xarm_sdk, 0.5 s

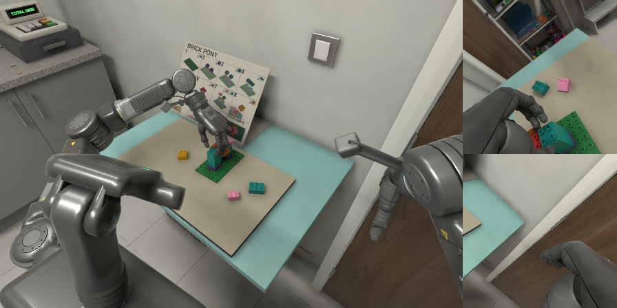R 421 -318 295, 0 0 -100, 100 0 0, 96, tips 15 -12 123, 21 106 124, 4 106 125, -13 107 122, -28 104 102. L 554 145 114, -1 0 -100, 7 100 0, 32, tips 15 -21 124, 24 -69 125, 7 -68 125, -10 -43 56, -22 -42 51. Base. Camera 58 -241 681, 61 39 -69, 53 -85 -1
right.set_servo_cartesian([421.5, -317.6, 295.3, -179.8, 0.0, 90.0])
right.set_gripper_position(850)
right.move_thumb(14.9, -12.0, 123.1)
right.move_index(21.1, 105.6, 124.2)
right.move_middle(3.9, 106.3, 125.3)
right.move_ring(-12.5, 106.7, 121.6)
right.move_little(-28.1, 104.4, 102.2)
left.set_servo_cartesian([553.7, 145.4, 113.9, -179.8, -0.4, 176.3])
left.set_gripper_position(284)
left.move_thumb(14.7, -21.4, 124.1)
left.move_index(23.7, -68.5, 125.1)
left.move_middle(6.8, -68.4, 125.1)
left.move_ring(-9.9, -43.4, 55.7)
left.move_little(-22.0, -41.7, 50.7)
base.move(0.0, 0.0, 0.0)

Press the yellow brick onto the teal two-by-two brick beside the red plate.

right.set_servo_cartesian([420.7, -317.5, 295.3, -179.8, -0.1, 90.0])
left.set_servo_cartesian([544.9, 219.1, 124.2, -179.8, -0.3, 196.5])
left.set_gripper_position(439)
left.move_thumb(14.7, -14.8, 124.1)
left.move_index(23.7, -78.5, 125.1)
left.move_middle(6.8, -79.4, 125.1)
left.move_ring(-9.8, -41.8, 63.7)
left.move_little(-22.0, -40.3, 57.3)
